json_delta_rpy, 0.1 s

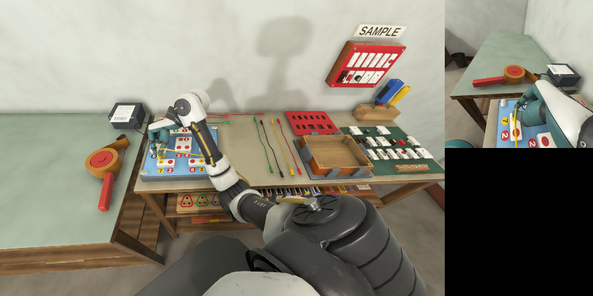R 508 -119 111, -25 42 -87, 85 52 1, 0, tips 14 39 125, 16 55 126, 7 44 66, -10 42 59, -21 41 53. Base. Head -38 46. Camera 96 -53 578, 48 -42 -77, -61 -79 5

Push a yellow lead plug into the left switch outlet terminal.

{"arm": {"position": {"x": 0.1, "y": 0.0, "z": -3.0}}}
